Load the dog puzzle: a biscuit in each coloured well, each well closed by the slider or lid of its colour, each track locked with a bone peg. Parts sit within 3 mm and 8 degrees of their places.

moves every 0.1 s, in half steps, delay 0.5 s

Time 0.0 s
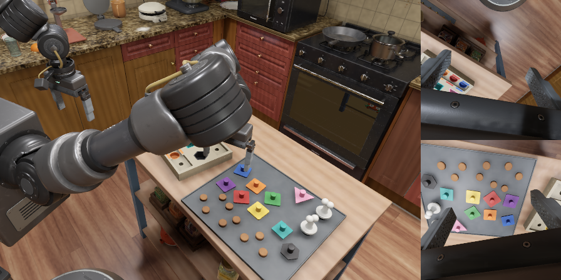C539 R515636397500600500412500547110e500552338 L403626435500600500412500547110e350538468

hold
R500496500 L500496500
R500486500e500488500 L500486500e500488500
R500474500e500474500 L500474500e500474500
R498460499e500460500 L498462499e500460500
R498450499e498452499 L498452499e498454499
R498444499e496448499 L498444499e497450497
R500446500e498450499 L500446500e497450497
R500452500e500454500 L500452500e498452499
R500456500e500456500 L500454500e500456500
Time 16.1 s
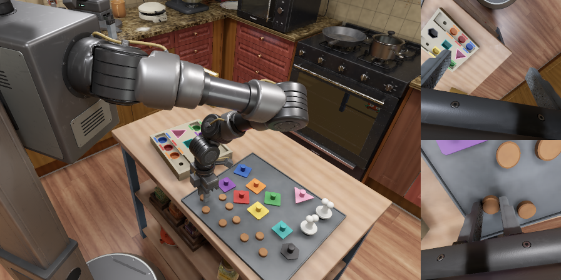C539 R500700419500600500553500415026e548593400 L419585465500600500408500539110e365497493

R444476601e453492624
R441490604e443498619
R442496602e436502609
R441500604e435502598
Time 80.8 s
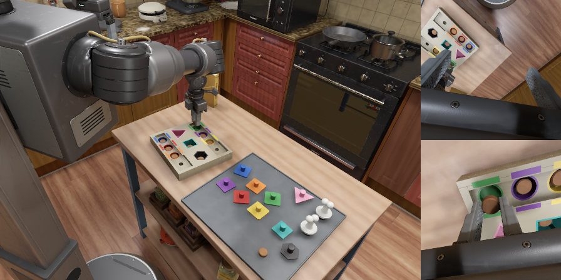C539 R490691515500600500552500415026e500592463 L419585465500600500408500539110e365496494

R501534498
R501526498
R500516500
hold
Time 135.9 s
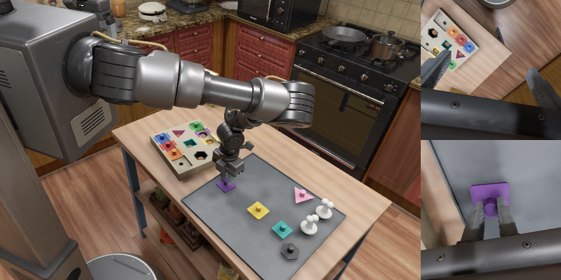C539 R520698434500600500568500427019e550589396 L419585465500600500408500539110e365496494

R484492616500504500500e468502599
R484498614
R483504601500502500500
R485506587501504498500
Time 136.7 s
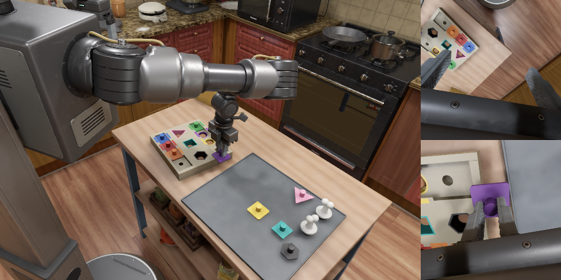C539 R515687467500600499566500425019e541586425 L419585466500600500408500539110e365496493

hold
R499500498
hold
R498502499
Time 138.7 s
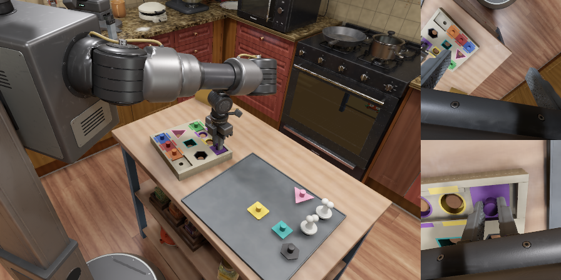C539 R513694479500600500564500423019e535591433 L419585465500600500408500539110e365496494

R454500573
R457500567
R464498557
R477498541
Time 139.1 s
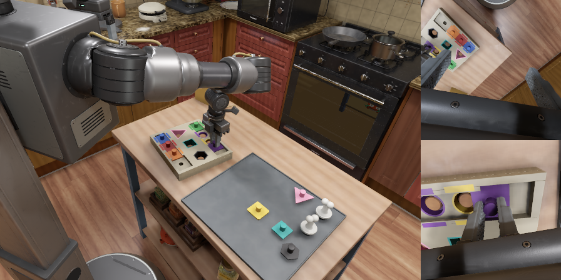C539 R508694487500600500564500423019e530592440 L419585465500600500408500539110e365496493

R485498527500500500500
R493500513
hold
R500500500
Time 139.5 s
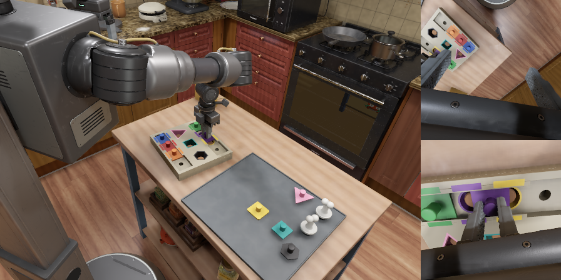C539 R500694500500600500564500423019e518593451 L419585465500600500408500539110e365496493

hold
hold
R500500500500500500513
hold
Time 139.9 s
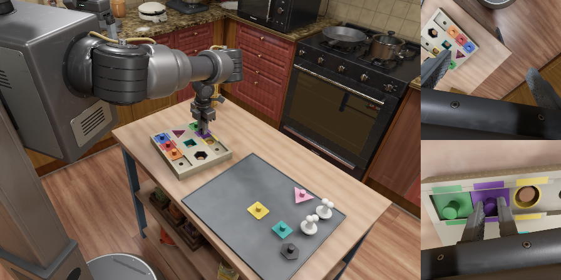C539 R497694503500600500564500423019e514594454 L419585465500600500408500539110e365496494

hold
hold
hold
hold
R500498500
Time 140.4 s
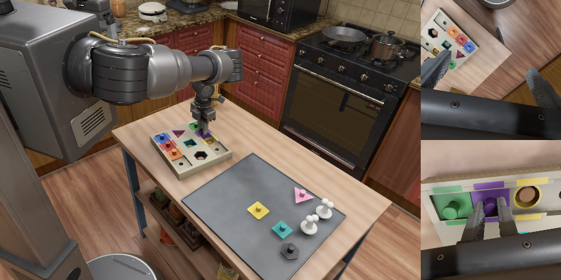C539 R497694503500600500564500423026e514594454 L419585465500600500408500539110e365496494

R500496500
R501484498
R501466498
R512458478e536466481
R528466441
R546482407
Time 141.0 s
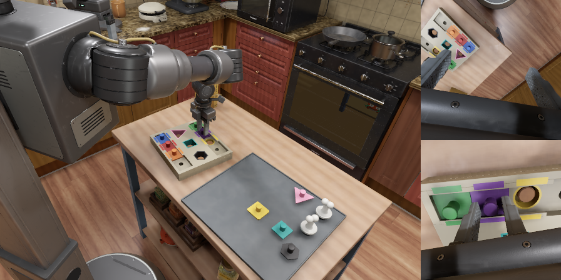C539 R498694503500600500564500423032e515594454 L419585465500600500408500539110e365496494

R552492392
R553498386499502502500
R553500388
R553502388
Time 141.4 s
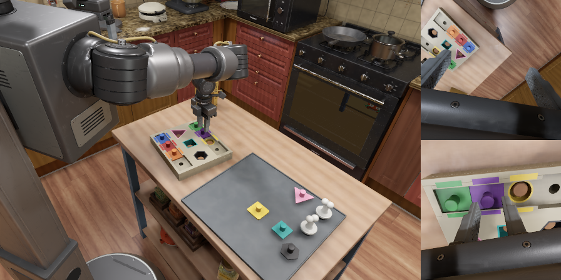C539 R500687499500600500564500423032e521588450 L419585466500600500408500539110e365496494

R552500390
R552500390
R552500390e540484397
R553500388e535480393
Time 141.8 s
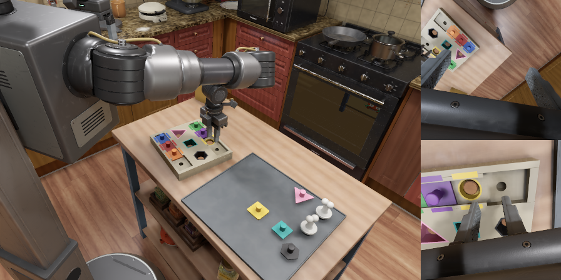C539 R511686477500600500563500423032e537587431 L420585465500600500408500539110e365496494

R555500388e529476390
R552500390
R552500390
R552500390
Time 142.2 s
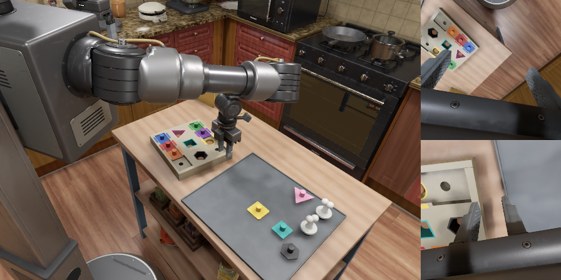C539 R521686455500600500563500423032e548585410 L419585465500600500408500539110e365496494

R552500390
R551500394500502500500
R547502403
R535510424
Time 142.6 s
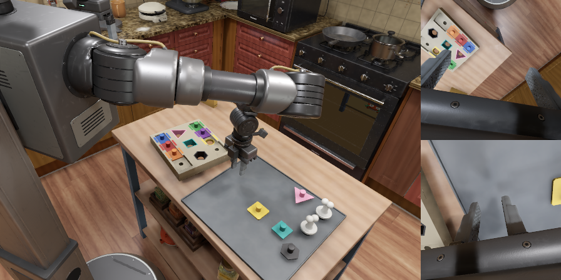C539 R533686433500600500563500423032e553580388 L419585465500600500408500539110e365496494

R522520454
R510522480
hold
hold
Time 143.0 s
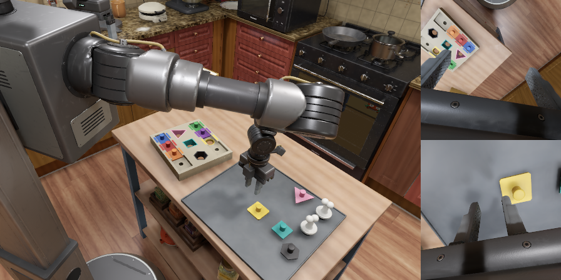C539 R543686412500600500563500422032e552576367 L419585465500600500408500539110e365496494

R499500502
hold
R500502500
R500520500
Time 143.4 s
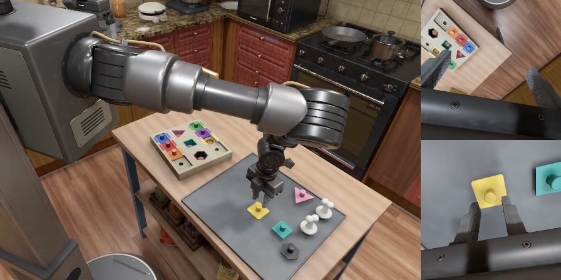C539 R546690406500600500563500422032e552576363 L419585465500600500408500539110e365496494

R499538502
R498542499
R498534499
R500518500
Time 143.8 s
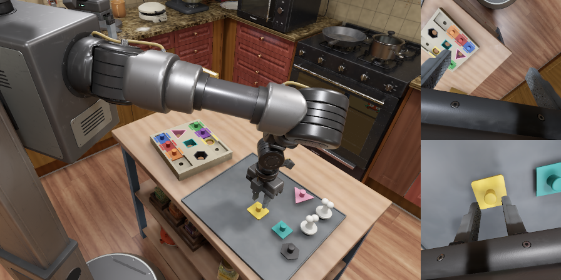C539 R546690406500600500563500422032e552576363 L419585465500600500408500539110e365496494

hold
hold
hold
hold
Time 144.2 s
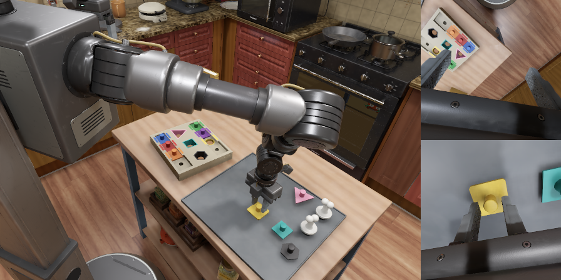C539 R546697406500600500563500422032e552579367 L420585465500600500408500539110e365496494

R500500500500500500468
hold
hold
hold
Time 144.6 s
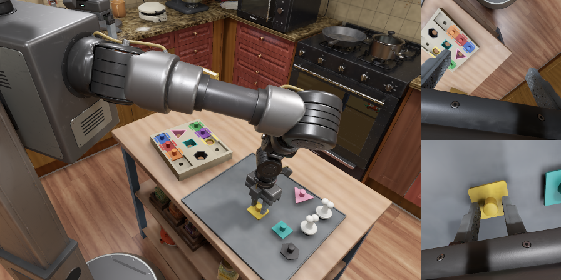C539 R546698406500600500563500422032e552580367 L419585465500600500408500539110e365496494

hold
hold
hold
hold
R497482505
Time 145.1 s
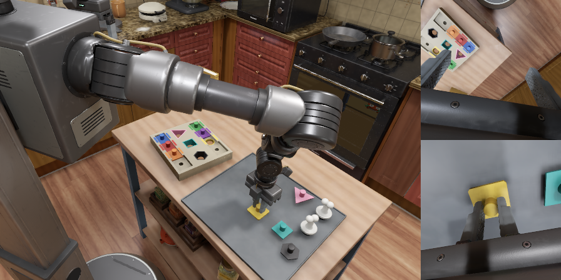C539 R546698406500600500563500422019e552580367 L419585465500600500408500539110e365496494

R492464514
R483450541500502500500
R470448567500504500500
R461460591500504500500e509500569
R457476600498504499500
R455490608498506499500
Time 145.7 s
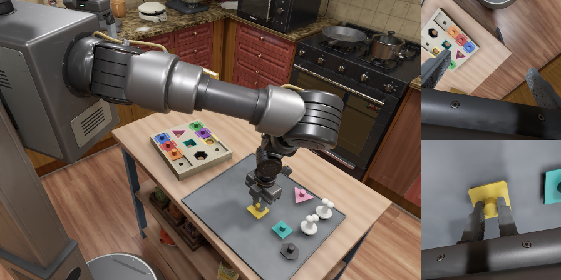C539 R545695407500600500563500422019e552578366 L420585465500600500408500539110e365496494

R453498606
R453500607500506500500
R453498606
R453498606500504500500
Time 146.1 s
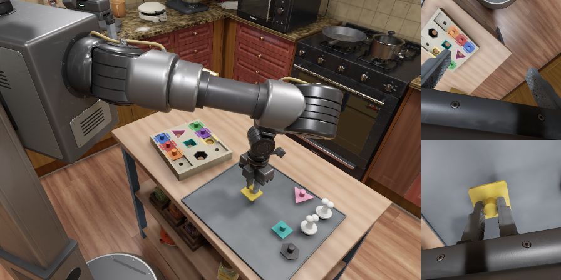C539 R538687423500600500561500420019e553578378 L419584465500600500408500539110e365496494

R453500607500504500500
R453500607502506501500
R453502606502506499500
R458504596501506498500e459506591
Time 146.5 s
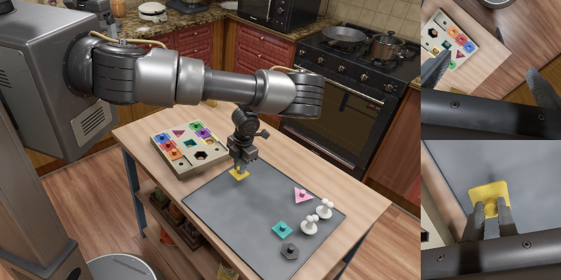C539 R529687444500600500558500418019e551583399 L420585465500600500408500539110e365496494

R464506581500504500500
R474508559500504500500
R484512537
R493508517
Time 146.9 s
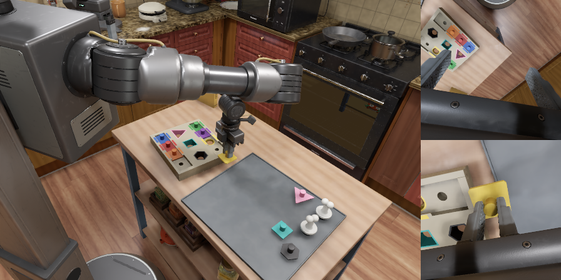C539 R519687465500600500555500416019e544586419 L419585465500600500408500539110e365496494

hold
R498500499
R498500499
hold
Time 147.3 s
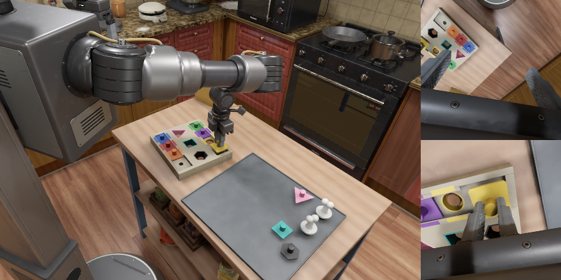C539 R514689478500600500552500415019e537588431 L419585466500600500408500539110e365496494

R500502500
R500506500
R500510500
R500512500
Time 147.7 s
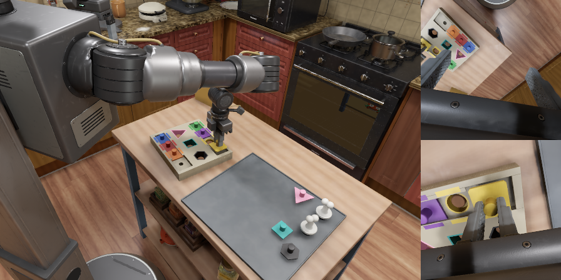C539 R513689479500600500552500415019e536588432 L420585465500600500408500539110e365496494

R500512500
R500510500
R500510500
R500512500
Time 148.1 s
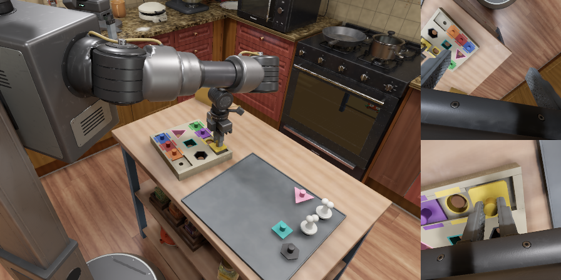C539 R513690479500600500552500415019e536589432 L419585465500600500408500539110e365496494

R501510498
hold
hold
hold
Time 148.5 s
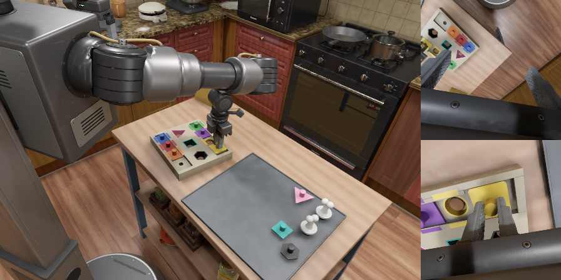C539 R513693479500600500552500415019e535591433 L419585465500600500408500539110e365496494

R493500511
R486500521
R476500535
R472498544
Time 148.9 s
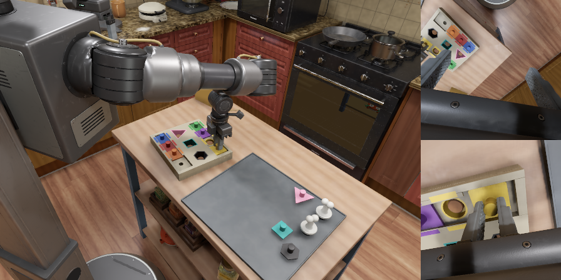C539 R513694479500600500552500415019e535591432 L419585465500600500408500539110e365496494

R471498546
R477500541
R482500530
R487498519
R493498511
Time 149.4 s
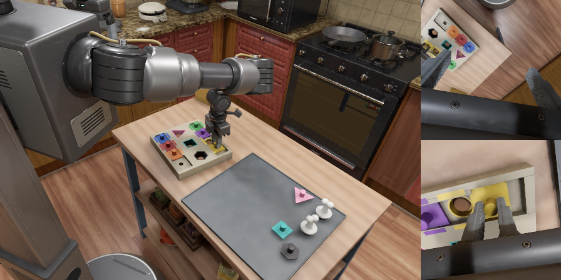C539 R510694483500600500552500415019e531592438 L419585465500600500408500539110e365496494

hold
R500500500
hold
hold
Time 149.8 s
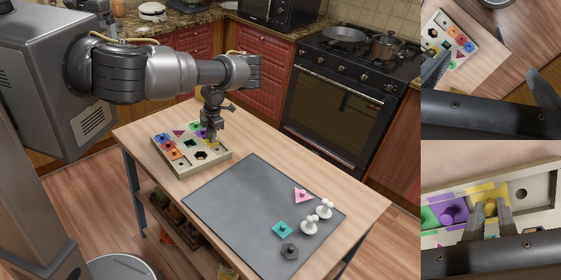C539 R506694491500600500552500415019e526593444 L419585465500600500408500539110e365496494

R500500500500500500513
hold
hold
hold
hold
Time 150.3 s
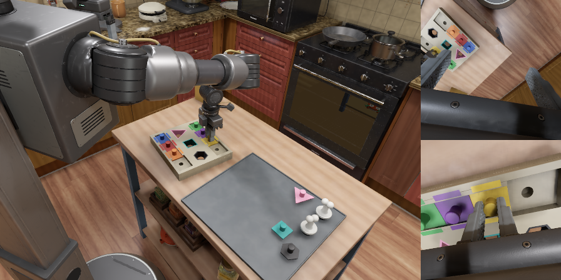C539 R505694492500600500552500415019e526593444 L419585465500600500408500539110e365496494

R500496500
R501484498
R502466499
R519460482
R546468458500502500500
R571482434
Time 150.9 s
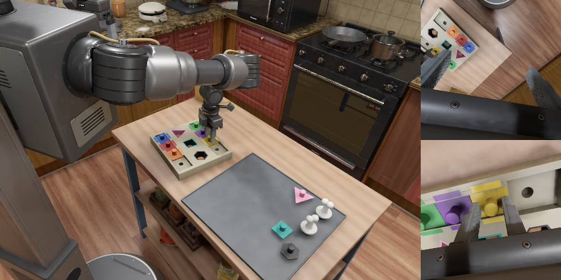C539 R505694492500600500552500415032e526593444 L419585465500600500408500539110e365496494

R587492422e560478421
R590498418
R590500418
R588500420
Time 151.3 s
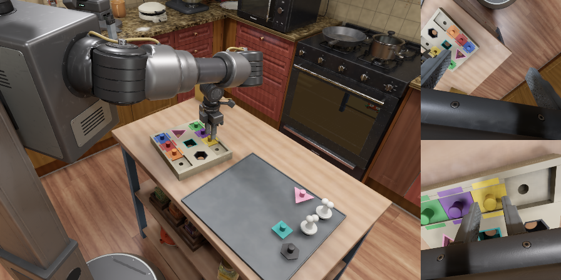C539 R507688490500600500552500415032e531589440 L419585465500600500408500539110e365496494

R589498420500502500500
R590498418
R590500418
R589500420
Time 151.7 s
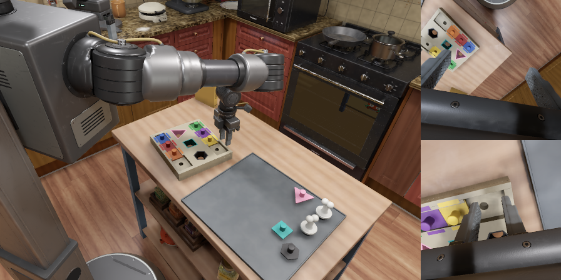C539 R525686475500600500551500414032e542585423 L420585465500600500408500539110e365496494

R590500418
R588500420500502500500e514482440
R588500420
R589498420
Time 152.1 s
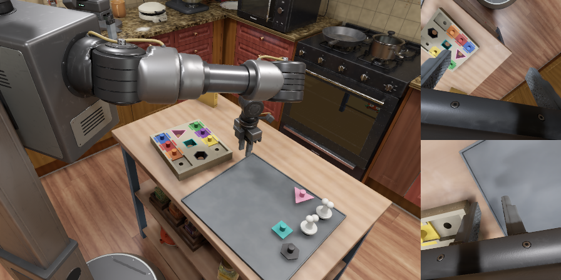C539 R543686459500600500551500414032e549583407 L419585465500600500408500539110e365496494

R590500418
R587500422
R578500432
R560504446500502500500
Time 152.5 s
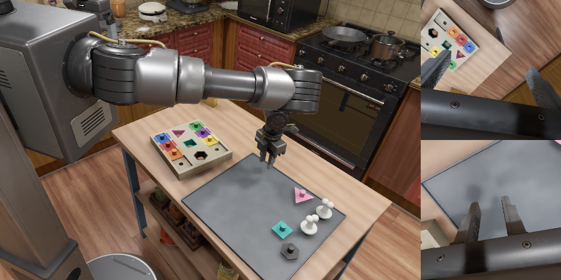C539 R561686443500600500550500414032e552579393 L419585465500600500408500539110e365496494

R538514467
R519516482
hold
hold
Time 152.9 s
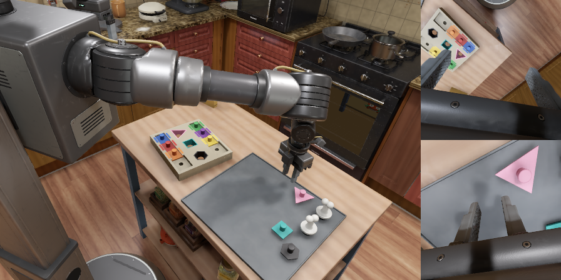C539 R579686427500600500550500413032e553579385 L419585465500600500408500539110e365496494

hold
hold
R500518500
R500538500
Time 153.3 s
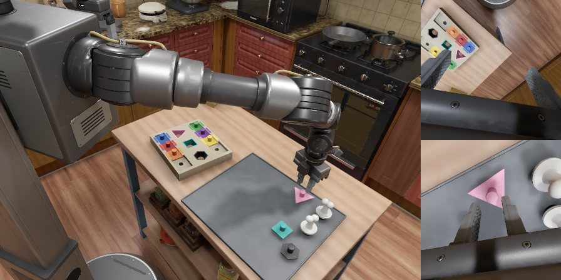C539 R586689421499600500549500413032e553581385 L419585465500600500408500539110e365496494

R500544500
R502536501
R500520500
hold
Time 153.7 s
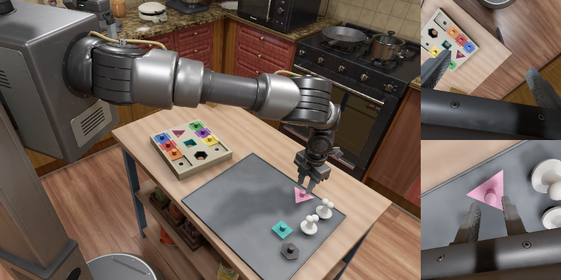C539 R586690421500600500549500413032e553581386 L419585465500600500408500539110e365496494

hold
hold
hold
hold
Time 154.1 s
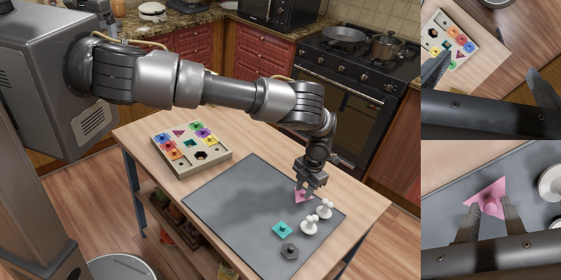C539 R586697421499600500549500413032e551586389 L420585465500600500408500539110e365496494

R500500500500500500468
hold
hold
hold
hold
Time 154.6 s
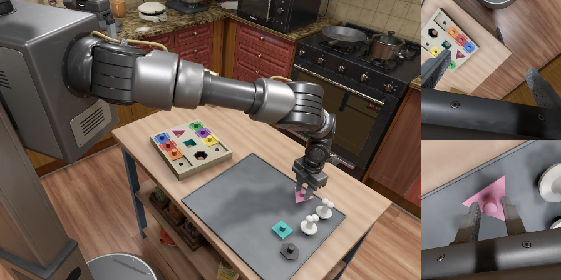C539 R586697421500600500549500413032e551586389 L419585465500600500408500539110e365496494

hold
R497480503
R490458508
R469440523500494500500
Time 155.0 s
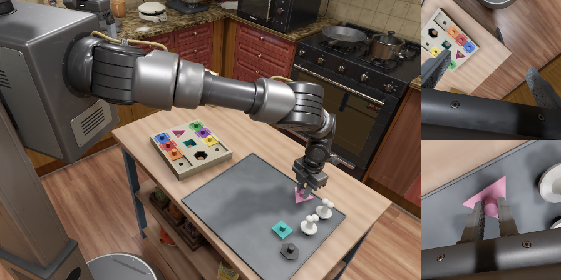C539 R586697421500600500549500413019e551586389 L419585465500600500408500539110e365496494

R444436539500488500500
R423450556500484500500
R410468565498482499500e503480519
R403486569500482500500e501490533
R402494573499484502500
